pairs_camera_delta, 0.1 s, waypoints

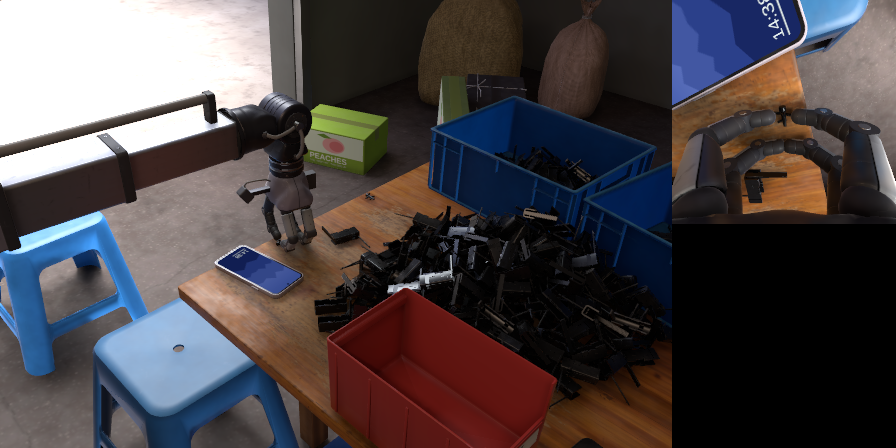R -84 33 1205, 0 84 55, -48 -48 74, 15, tips 18 -15 130, 18 15 130, -18 6 130, -18 -6 130. Camera 1185, 0 -84 -55

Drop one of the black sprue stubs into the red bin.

position x=+0 y=-7 z=-4 rotation rx=+0.1 ry=+0.0 rz=+0.0 grip=-15 thumb thumb_x=+0 thumb_y=+4 thumb_z=-2 index index_x=+0 index_y=-6 index_z=-3 middle middle_x=+0 middle_y=-6 middle_z=-3 ring ring_x=+0 ring_y=+6 ring_z=-3
